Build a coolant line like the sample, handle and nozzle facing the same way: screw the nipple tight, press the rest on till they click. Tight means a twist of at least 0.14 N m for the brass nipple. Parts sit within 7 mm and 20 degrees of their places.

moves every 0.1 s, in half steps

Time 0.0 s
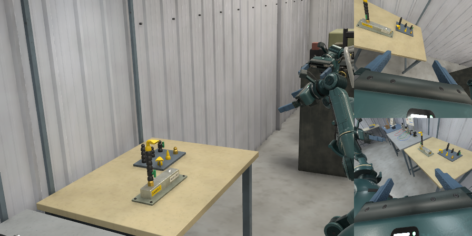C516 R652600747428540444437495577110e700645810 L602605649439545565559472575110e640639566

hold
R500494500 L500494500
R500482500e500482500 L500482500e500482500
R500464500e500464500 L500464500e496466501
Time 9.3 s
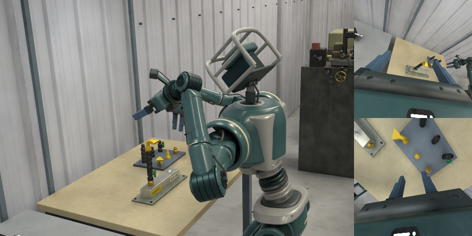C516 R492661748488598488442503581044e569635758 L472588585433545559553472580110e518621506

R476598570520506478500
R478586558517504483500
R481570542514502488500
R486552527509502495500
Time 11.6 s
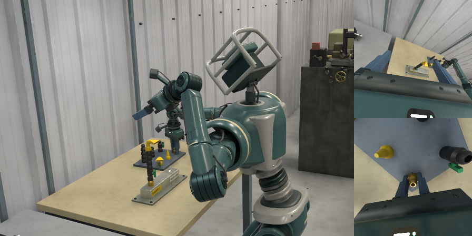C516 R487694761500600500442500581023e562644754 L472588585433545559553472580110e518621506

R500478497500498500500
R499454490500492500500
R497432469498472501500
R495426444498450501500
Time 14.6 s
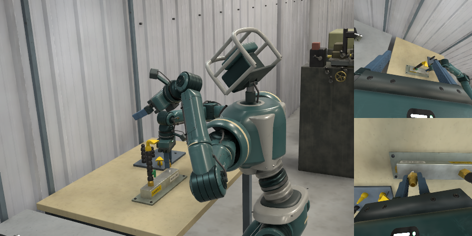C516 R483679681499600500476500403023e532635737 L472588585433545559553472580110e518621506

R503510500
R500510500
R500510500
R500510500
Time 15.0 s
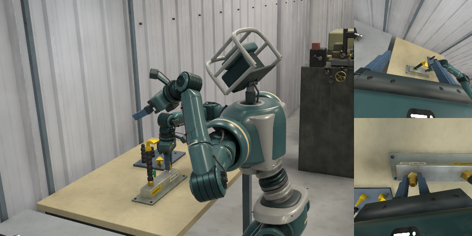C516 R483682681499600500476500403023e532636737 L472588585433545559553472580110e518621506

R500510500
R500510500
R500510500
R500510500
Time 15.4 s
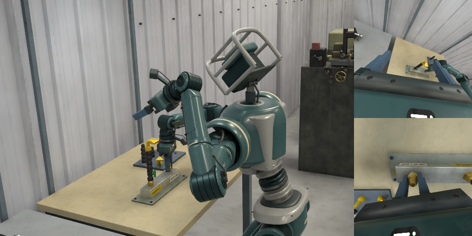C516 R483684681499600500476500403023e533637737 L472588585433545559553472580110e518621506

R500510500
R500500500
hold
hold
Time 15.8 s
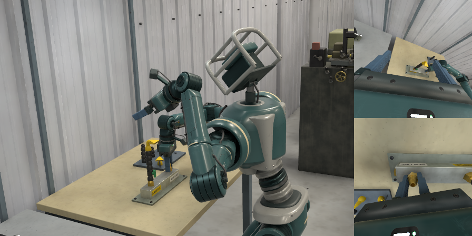C516 R483684681499600500476500403023e533637737 L472588585433545559553472580110e518621506

hold
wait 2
R500500500500546500500
R500500500500592500500
R500500500500610500500
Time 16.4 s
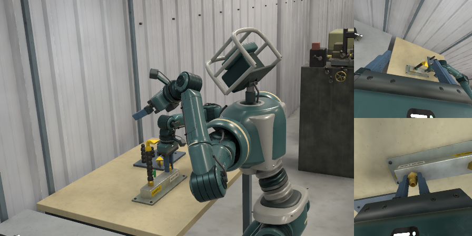C516 R483684681500600500447500415023e533638737 L472588585433545559553472580110e518621506

R500500500498612501500
R500500500498612501500
R500500500500612500500
R500500500498612501500
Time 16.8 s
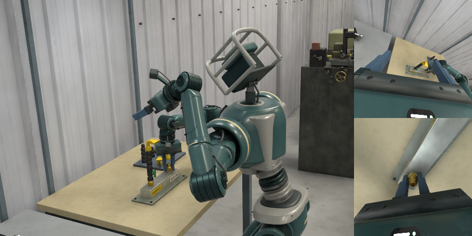C516 R483684681500600500402500480023e533640736 L472588585433545559553472580110e518621506

R500500500498614501500e502506499
R500500500498614501500e500492503
R500500500498612501500
R500500500498612501500
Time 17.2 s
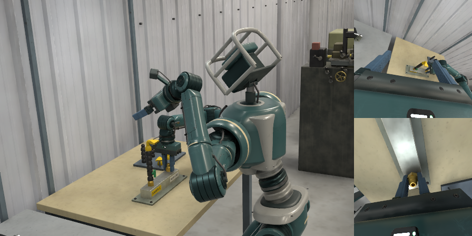C516 R483684681500600500419500558023e533641736 L472588585433545559553472580110e518621506

R500500500498614501500
R500500500498614501500e501496502
R500500500498612501500
R500500500500612503500
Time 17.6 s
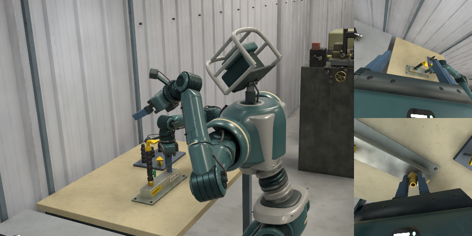C516 R483684681500600500487500599023e533641736 L472588585433545559553472580110e518621506

R502500499500612503500
R502500499500612503500e501492504
R502500499498614501500e500482506
R502500499498614501500
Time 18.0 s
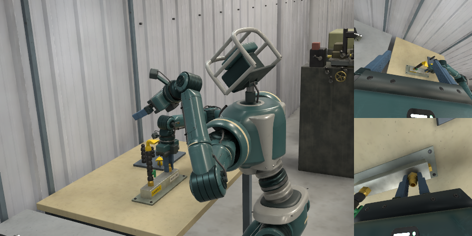C516 R483684681500600500564500577023e533641736 L472588585433545559553472580110e518621506

R502500499498612501500
R502500499498612501500
R502500499498608501500
R502500499498590501500
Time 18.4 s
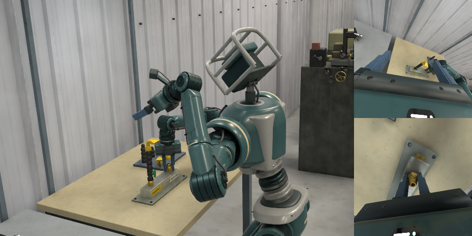C516 R483684682500600500600500507023e533643736 L472588585433545559553472580110e518621506

R502500499498566501510
R502500499498536501500
hold
R498500501501502502500
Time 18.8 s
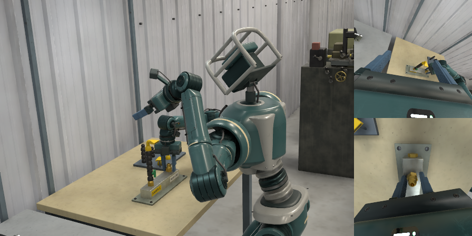C516 R483684681500600500597500476033e533644735 L472588585433545559553472580110e518621506

R498500501501492502500
R500500500500452500500
R500500500500406500500
R500500500500384500500
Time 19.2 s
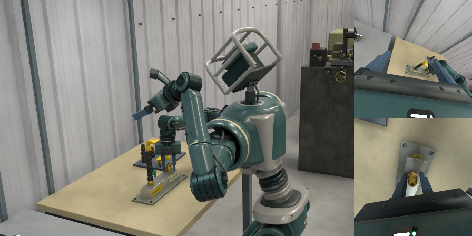C516 R483684681499600500600501510033e533643736 L472588585433545559553472580110e518621506

R500500500502378499500
R500500500502378499500
R499500498500378500500
R500500500500380500500
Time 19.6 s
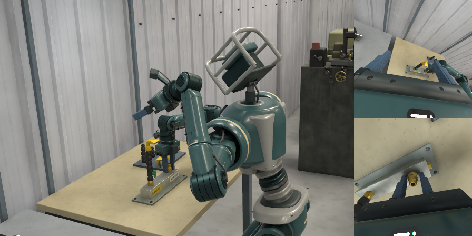C516 R483684681500600500556500583033e533640736 L472588585433545559553472580110e518621506

R498500501500378500500
R500500500500378500500
R500500500500378500500
R500500500501378502500
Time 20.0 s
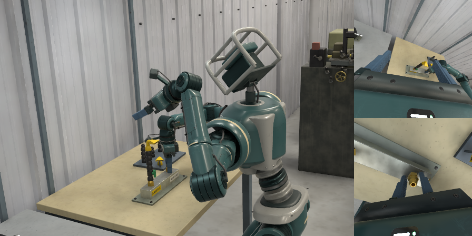C516 R483684681500600500471500596033e533637737 L472588585433545559553472580110e518621506

R498498501501378502500
R500500500502380499500
R500500500502380499500
R500500500500378500500
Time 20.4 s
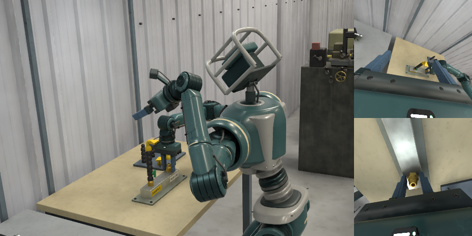C516 R483684681500600501413499549033e532634737 L472588585433545559553472580110e518621506

R500500500500378500500
R500500500502378499500
R500500500502384499500
R500500500500404500500
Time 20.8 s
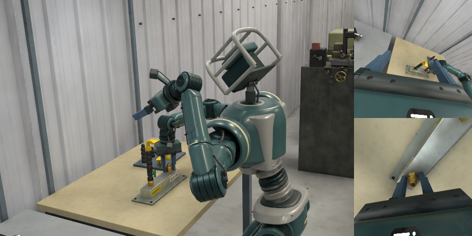C516 R483684681500600501411500455033e532632738 L472588585433545559553472580110e518621506

R500500500500430500467
R500500500500460500500
hold
hold
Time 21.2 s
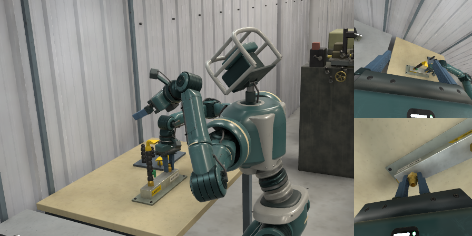C516 R483684681499600500431500427023e532632738 L472588585433545559553472580110e518621506

hold
hold
R500500500500550500500
R500500500500598500500
R500500500498620501500
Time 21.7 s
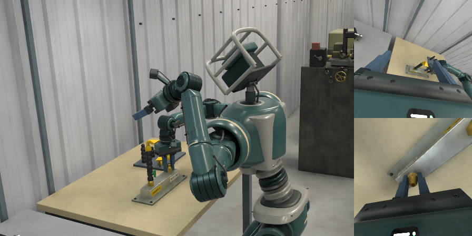C516 R483684681500600500411500455023e532632738 L472588585433545559553472580110e518621506

R500500500498622501500
R500500500498622501500
R500500500498620501500
R500500500498620501500
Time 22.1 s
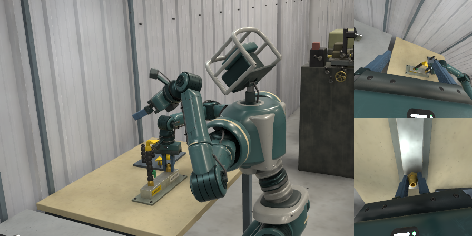C516 R483684681500600501408500540023e532634737 L472588585433545559553472580110e518621506

R500500500498622501500
R500500500498622501500
R500500500500622503500
R500500500500622503500
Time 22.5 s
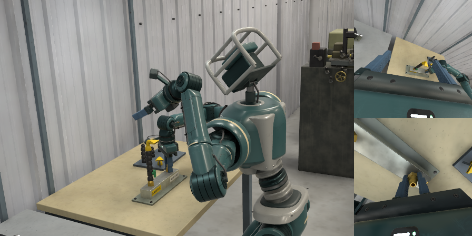C516 R483684681500600500473500596023e532637737 L472588585433545559553472580110e518621506

R500500500500622503500
R500500500500622503500
R500500500500622503500
R500500500498620501500
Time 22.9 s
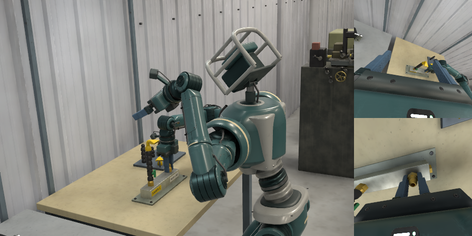C516 R483684681500600500557500582023e533640737 L472588585433545559553472580110e518621506

R502500499498620501500
R502500499500622500500
R502500499498618501500
R502500499498598501500
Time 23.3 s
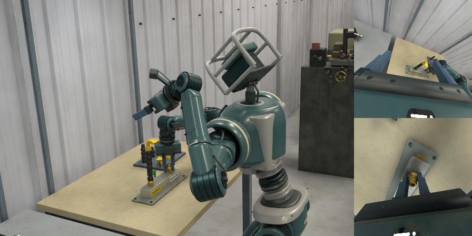C516 R483684681500600500600500509023e533643736 L472588585433545559553472580110e518621506

R502500499500570500510
R502500499500538500500
hold
hold
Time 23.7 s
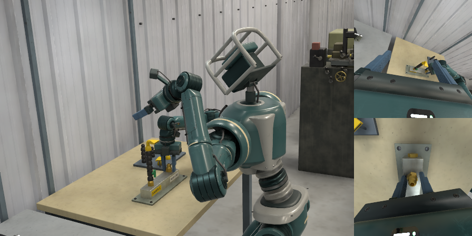C516 R483684681500600500597500476033e533644735 L472588585433545559553472580110e518621506

R498500501500492500500
R498500501500454500500
R500500500500412500500
R500500500500390500500
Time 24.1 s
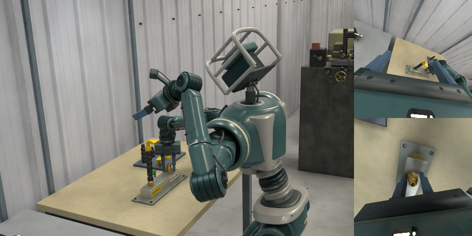C516 R483684681500600500600500508033e533643736 L472588585433545559553472580110e518621506

R500500500500384500500
R500500500500384500500
R500500500500384500500
R500500500500384500500
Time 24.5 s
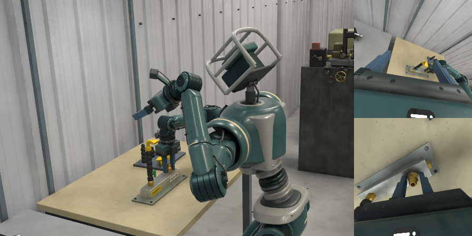C516 R483685681500600500561500580033e533640737 L472588585433545559553472580110e518621506

R500500500501386502500
R500498500501386502500
R500498500500384500500
R500500500502384499500
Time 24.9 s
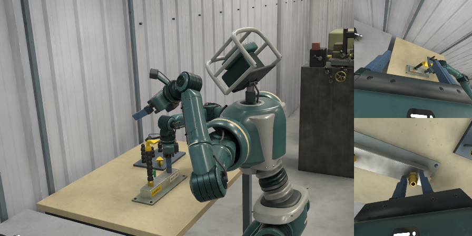C516 R483684681499600500481500598033e533637737 L472588585433545559553472580110e518621506

R498500501502384499500
R500500500500386500500
R500500500500386500500
R500500500500384500500
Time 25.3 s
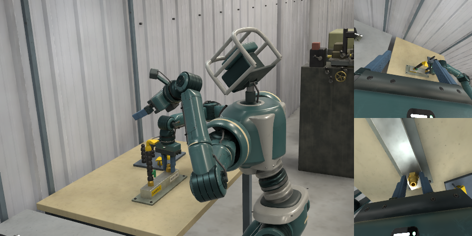C516 R483684681499600500415499552033e533635738 L472588585433545559553472580110e518621506

R500500500500384500500
R500500500502384499500
R500500500502386499500
R499500498500386500500
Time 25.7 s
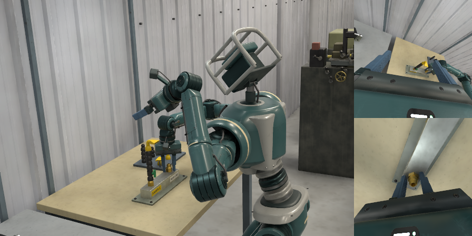C516 R483684681500600500404500471033e532633738 L472588585433545559553472580110e518621506

R500500500500384500500
R501500502500384500500
R500500500500384500500
R498500501501384502500
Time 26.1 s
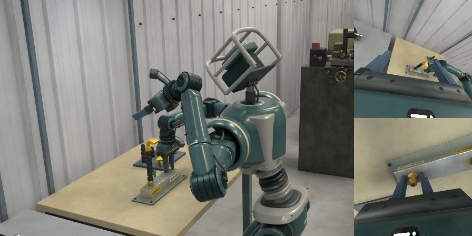C516 R483685681500600500457500410033e532631738 L472588585433545559553472580110e518621506

R498500501503388500500
R500500500502408499500
R500500500500434500467
R500500500500464500500
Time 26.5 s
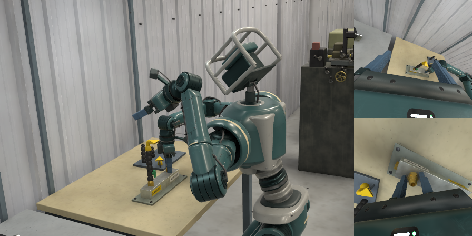C516 R483685681500600500518500402033e532630738 L472588585433545559553472580110e518621506

hold
hold
hold
hold
R500500500500546500500
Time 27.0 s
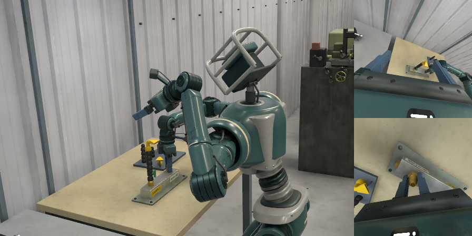C516 R483685681499600500528500404023e532630738 L472588585433545559553472580110e518621506

R500500500500594500500
R500500500500614500500
R500500500498614501500
R500500500498614501500
